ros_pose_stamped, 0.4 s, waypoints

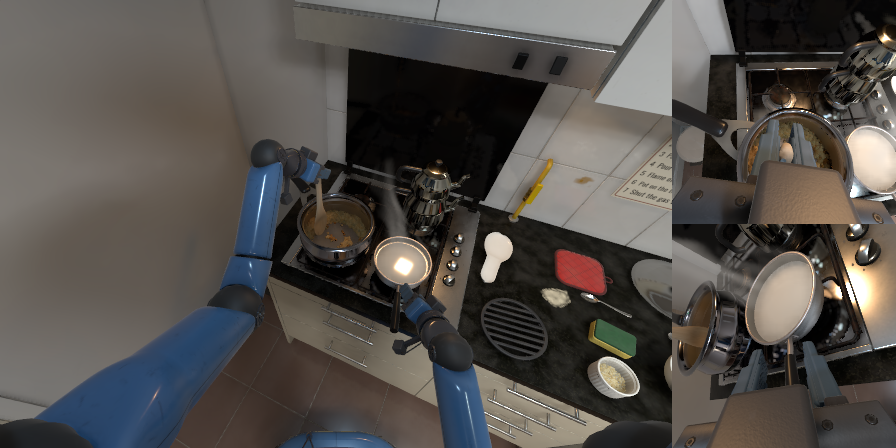R 463 -196 200, 82 8 -57, -32 -76 -56, 42. L 754 38 367, 58 -48 -66, -64 -77 0, 14. Base. Head 0 50. Camera 108 0 911, 64 0 -77, 0 -100 0
right_pose: {position: {x: 0.4635, y: -0.1965, z: 0.2005}, orientation: {x: -0.838, y: 0.289, z: -0.421, w: 0.191}}
right_gripper: {position: 0.0423}
left_pose: {position: {x: 0.7545, y: 0.0385, z: 0.3670}, orientation: {x: 0.858, y: -0.311, z: 0.385, w: 0.139}}
left_gripper: {position: 0.0136}
base: {forward: 0.0000, left: 0.0000, turn_left: 0.000}
head: {pan: 0.001, tilt: 0.872}

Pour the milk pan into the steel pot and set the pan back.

right_pose: {position: {x: 0.4632, y: -0.1967, z: 0.2006}, orientation: {x: -0.838, y: 0.289, z: -0.421, w: 0.191}}
left_pose: {position: {x: 0.7041, y: 0.0264, z: 0.3667}, orientation: {x: 0.858, y: -0.311, z: 0.385, w: 0.139}}
left_gripper: {position: 0.0002}
head: {pan: 0.004, tilt: 0.871}
